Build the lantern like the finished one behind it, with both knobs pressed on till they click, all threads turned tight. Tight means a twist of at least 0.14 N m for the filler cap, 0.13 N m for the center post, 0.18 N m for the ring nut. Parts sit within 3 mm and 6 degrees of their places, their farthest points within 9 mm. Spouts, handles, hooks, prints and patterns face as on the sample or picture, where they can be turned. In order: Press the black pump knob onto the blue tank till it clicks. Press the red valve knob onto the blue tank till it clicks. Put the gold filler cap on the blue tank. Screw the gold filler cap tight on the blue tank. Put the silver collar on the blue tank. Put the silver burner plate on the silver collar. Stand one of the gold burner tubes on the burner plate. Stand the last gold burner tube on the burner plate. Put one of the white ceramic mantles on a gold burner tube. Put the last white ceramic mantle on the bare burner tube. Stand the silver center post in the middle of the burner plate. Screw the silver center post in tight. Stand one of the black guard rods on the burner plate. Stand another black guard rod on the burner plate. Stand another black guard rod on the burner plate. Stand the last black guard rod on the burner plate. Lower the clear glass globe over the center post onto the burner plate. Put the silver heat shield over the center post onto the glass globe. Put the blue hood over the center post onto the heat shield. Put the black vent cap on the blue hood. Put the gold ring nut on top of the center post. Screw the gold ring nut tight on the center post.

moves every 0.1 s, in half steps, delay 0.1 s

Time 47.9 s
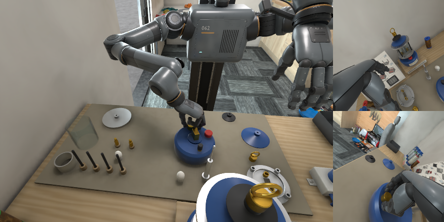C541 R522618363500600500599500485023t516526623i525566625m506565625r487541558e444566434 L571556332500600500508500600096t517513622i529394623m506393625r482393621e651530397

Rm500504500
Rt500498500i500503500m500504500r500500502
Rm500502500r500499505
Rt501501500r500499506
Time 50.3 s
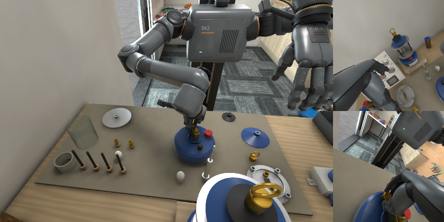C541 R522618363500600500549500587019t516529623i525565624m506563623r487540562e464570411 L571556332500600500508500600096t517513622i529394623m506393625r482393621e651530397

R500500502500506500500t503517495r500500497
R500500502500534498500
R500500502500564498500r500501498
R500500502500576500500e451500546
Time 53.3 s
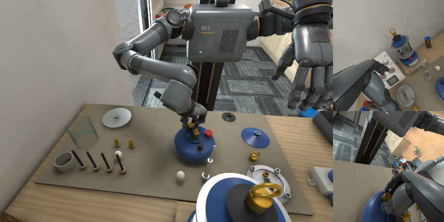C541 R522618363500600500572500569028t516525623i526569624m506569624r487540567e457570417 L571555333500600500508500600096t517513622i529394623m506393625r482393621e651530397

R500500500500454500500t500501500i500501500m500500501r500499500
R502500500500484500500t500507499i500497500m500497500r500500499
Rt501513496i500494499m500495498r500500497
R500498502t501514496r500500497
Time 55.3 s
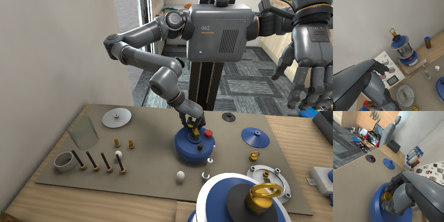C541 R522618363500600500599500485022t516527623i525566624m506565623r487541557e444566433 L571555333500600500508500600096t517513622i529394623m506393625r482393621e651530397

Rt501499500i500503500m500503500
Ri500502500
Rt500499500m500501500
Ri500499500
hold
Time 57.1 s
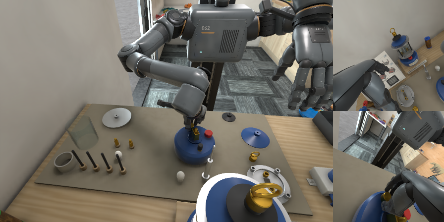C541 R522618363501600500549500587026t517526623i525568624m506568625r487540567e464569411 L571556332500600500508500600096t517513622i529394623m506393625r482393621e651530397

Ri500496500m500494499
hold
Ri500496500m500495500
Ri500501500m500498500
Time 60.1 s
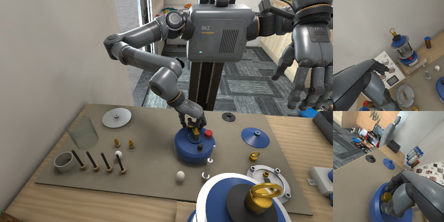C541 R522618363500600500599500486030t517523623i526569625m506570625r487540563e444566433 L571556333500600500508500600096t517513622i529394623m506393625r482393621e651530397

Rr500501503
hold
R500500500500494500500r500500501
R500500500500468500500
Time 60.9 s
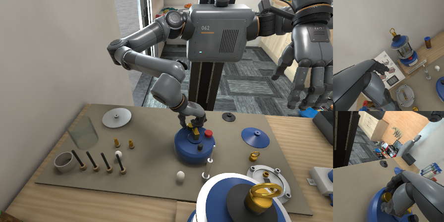C541 R522618363500600500595500532030t517523623i526569625m506570625r487540567e449569426 L571556332500600500508500600096t517513622i529394623m506393625r482393621e651530397

R500498500500420502500t500502500i500499500m500498500
R500498500500420502500t501504499i500498499m500497499
R500500502500428500500t500502500i500499500m500499500
R500500502500454500500t500505499i500498499m500498499
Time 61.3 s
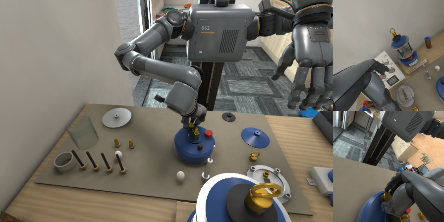C541 R522618363500600500561500580026t517525623i525568624m506568624r487540567e460570414 L571555333500600500508500600096t517513622i529394623m506393625r482393621e651530397

R500498500500484502500t501511498i500495499m500495498r500500497
Rt501518495i499491498m500491497
Rt501514496i500494499m500494498r500500497
R502500502t501516496i500494499m500495499r500500497
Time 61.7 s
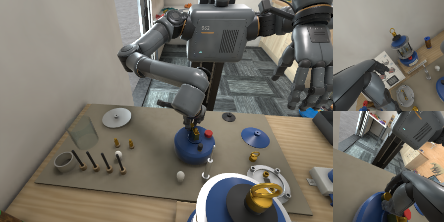C541 R522618363500600500549500587020t517528623i525565624m506564623r487540564e464569411 L571556332500600500508500600096t517513622i529394623m506393625r482393621e651530397

Rr500500497
Rt501517495i499492498m500493498r500500497
R502500502500506500500r500500497
R502500502500534500500
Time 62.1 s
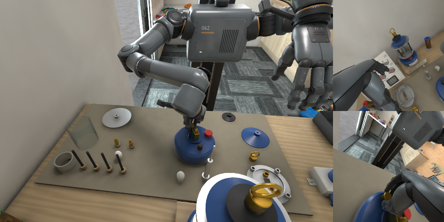C541 R522618363500600500550500587019t517529623i525564624m506564623r487540561e464569411 L571556332500600500508500600096t517513622i529394623m506393625r482393621e651530397

R500500502498564500500r500501497e455494537
R500500502498578498500
R500500502500582498500
R502500502500582498500t502514496i500494498m500495498r500501499
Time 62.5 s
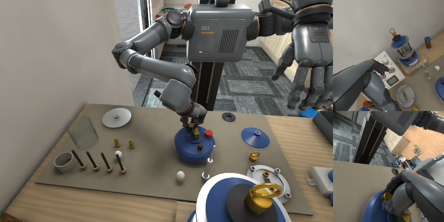C541 R522618363500600500583501555019t516529623i525564624m506564623r487541557e456569417 L571556333500600500508500600096t517513622i529394623m506393625r482393621e651530397

R502500500500580498500t503516495i499493498m500494498
R500500500500580498500t503518495r500501499
R500500500500572498500t502513497i500495499m500495499
R500500502500544500500t500504499i500498499m500498499
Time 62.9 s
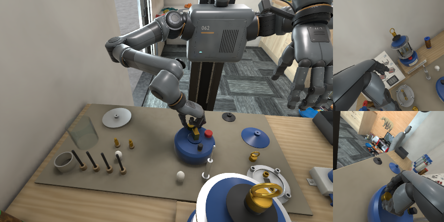C541 R522618363500600500600500499019t517529623i525565624m506564624r486542557e446568430 L571555333500600500508500600096t517513622i529394623m506393625r482393621e651530397

R500502500500516500500t500499500i500500499m500500499r500499501
Rt500498500i500501500m500501500
R500500500t500498500i500502500m500502500
Rt500498500i500502500m500502500e500492498
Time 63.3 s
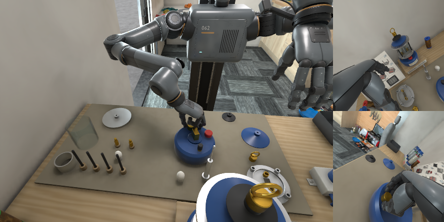C541 R522618363500600500599500485023t516526623i525566624m506565624r487541557e444566434 L571556332500600500508500600096t517513622i529394623m506393625r482393621e651530397

Rm500502500
hold
Ri500501501m500502501r500499504
Rt501499500i500502501m500502501r500499505
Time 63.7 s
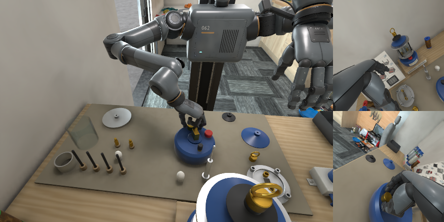C541 R522618363500600500599500486026t516525623i525567623m506567624r487541557e444565433 L571556333500600500508500600096t517513622i529394623m506393625r482393621e651530397

Rm500502501r500499506
Rm500502500r500500505
Ri500501500r500500504
R500500500500496500500r500500503
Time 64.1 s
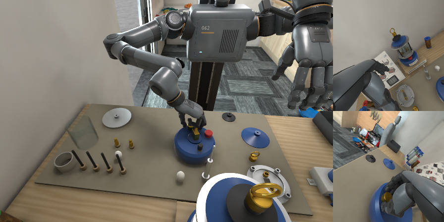C541 R522618363500600500599500486029t517524623i526569624m506569624r487540564e444565433 L571556333500600500508500600096t517513622i529394623m506393625r482393621e651530397

R500500500500468500500
R500500500500436500500
R504500499500422500500
R503500497500420502500
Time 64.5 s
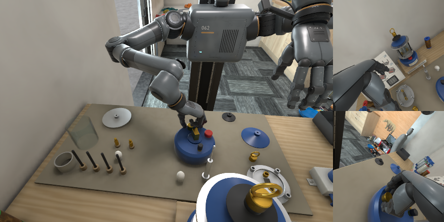C541 R522619363500600500599500517029t517524623i526570624m506570624r487540567e447567429 L571555333500600500508500600096t517513622i529394623m506393625r482393621e651530397

R502498500500420502500
R500498502500420502500t500501500i500498500m500498500
R500500502500420502500t500503500i500499500e550496450
R500500500500428502500t500501500i500499500
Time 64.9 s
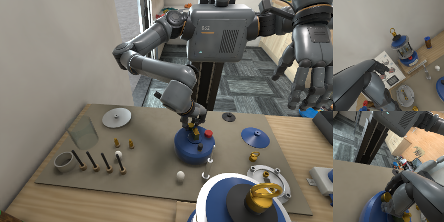C541 R522619363500600500572500570028t517524623i526569624m506569624r487540567e457570417 L571556333500600500508500600096t517513622i529394623m506393625r482393621e651530397

R500498500500454502500t500504500i500499500m500499500
Rt501511498i500495499m500496499r500500497
R500500502500498500500t501518495i499492498m500492497
R500500502t501514496i500495499m500495498r500500497
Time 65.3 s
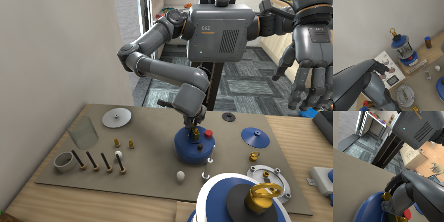C541 R522618363500600500550500587022t517527623i525566624m506566624r487540565e463569411 L571556332500600500508500600096t517513622i529394623m506393625r482393621e651530397

Rt502517495i499493498m500494498r500500497
Rt502517495i499492498r500500497
Rm500494498r500500497
R501500504500506500500r500500497
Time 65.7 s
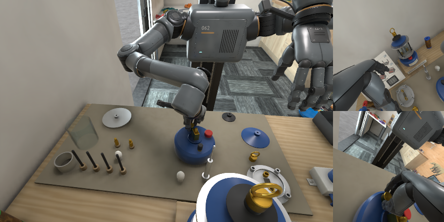C541 R522618363500600500550500587019t517529623i525565624m506564623r487540561e463569411 L571556332500600500508500600096t517513622i529394623m506393625r482393621e651530397

R500500502500534500500t502518495
R502500502500564500500r500501497
R501500504500578500500e449496546
R501500504500580498500
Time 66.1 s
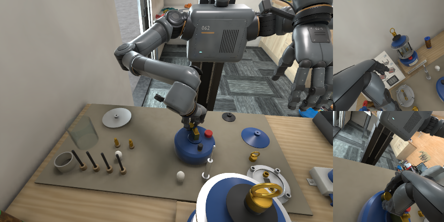C541 R522618363500600500574500567019t516529623i525565624m506564623r487541558e459570415 L571556332500600500508500600096t517513622i529394623m506393625r482393621e651530397

R502500502500580498500t504517495r500501499
R502500502500580498500
R500502502500580498500
R500500502500576498500t503513497i500494499m500496499r500501500
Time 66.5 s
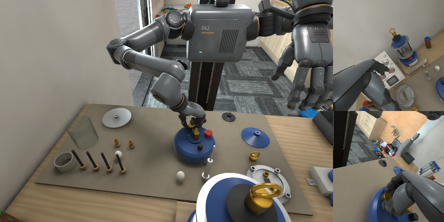C541 R522618363500600500599500514019t516529623i525565624m506564623r487542557e449568426 L571556332500600500508500600096t517513622i529394623m506393625r482393621e651530397

R500500502500548500500t501504499i500498500m500498500r500501500
Rt500499500i500501500m500501500r500499500
R502502502500502500500t500498500r500499500
Rt500498500i500502500m500502500
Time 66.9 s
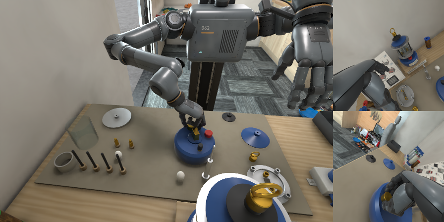C541 R522618363500600500599500486022t516527623i525566624m506565624r487542557e444566433 L571556333500600500508500600096t517513622i529394623m506393625r482393621e651530397

Ri500502500m500502500
Rt500499500i500501500
hold
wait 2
R500500498500468500500
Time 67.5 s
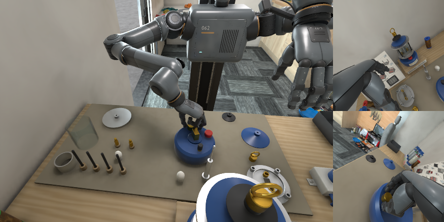C541 R522619363500600500599500486026t516525623i525567624m506567623r487542557e444566433 L571556333500600500508500600096t517513622i529394623m506393625r482393621e651530397

R500500498500434500500e529508455
R502498498500420500500i500501500m500501500r500499503
R502498498500420500500t501499500m500502500r500499505
R502500502500420502500i500502500m500502501r500498506
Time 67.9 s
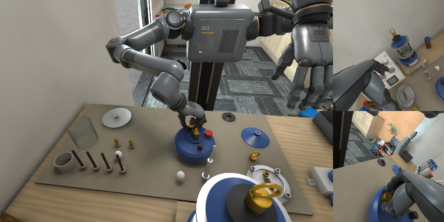C541 R522619363500600500597500524026t516525623i525568624m506567623r487541557e449568426 L571555333500600500508500600096t517513622i529394623m506393625r482393621e651530397

R500500502500420502500t501500500m500502501r500500507
R500498502500422502500t501505499i500499500m500499500
R500498500500428502500t500501500i500499500m500499500
R500500500500454502500t500504500m500498500r500500501e529490473
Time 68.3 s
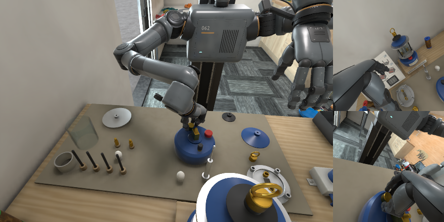C541 R522618363500600500567500575028t517525623i526569624m506569624r487540565e460570414 L571555333500600500508500600096t517513622i529394623m506393625r482393621e651530397

Rt501511498i500496499m500495499r500500498
R500500502500498500500t502518495i499493498m500492497r500500497
R500500502t501514496i500495499m500495498
R502500502500500500500t502517495i500494499m500494498r500500497
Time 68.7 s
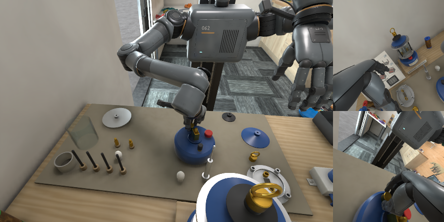C541 R522619363500600500550500587021t517528623i525566624m506565623r487541564e463568411 L571556332500600500508500600096t517513622i529394623m506393625r482393621e651530397

Ri499493498r500500497
Rt502517495
R501500504500506500500m500494498r500500497
R501500504500534500500
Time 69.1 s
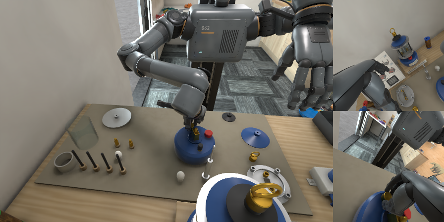C541 R522619363500600500549500587019t517529623i525565624m506564623r487541561e464568411 L571556332500600500508500600096t517513622i529394623m506393625r482393621e651530397

R502500502500564500500i499493499r500501497
R500500502500578500500
R501500504500580498500
R500500502500582498500r500501499
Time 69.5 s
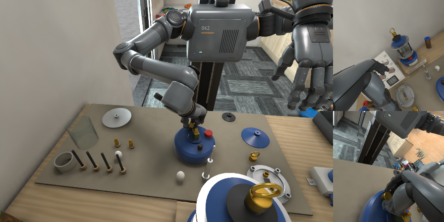C541 R522619363500600500579500562019t516529623i525565624m506564623r487541558e457569417 L571556332500600500508500600096t517513622i529394623m506393625r482393621e651530397

R502500502500580500500e452486558
R502500502500580500500
R500500502498574498500t502513497i500495499m500495499
R500500502498546498500t501505499i500498499m500498499
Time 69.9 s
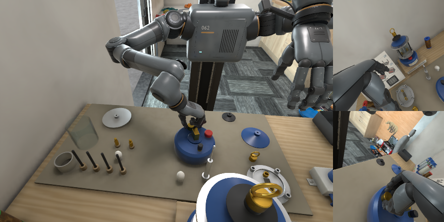C541 R522619363499600501600501506019t516529623i525565624m506564623r486542557e447567429 L571555333500600500508500600096t517513622i529394623m506393625r482393621e651529397

R502500502500516498500t500499500i500501500m500501500
R502502500t500499500i500501500
R500500500500500500500t501499500i500502500m500502500
Rt501499500i500503500m500502500
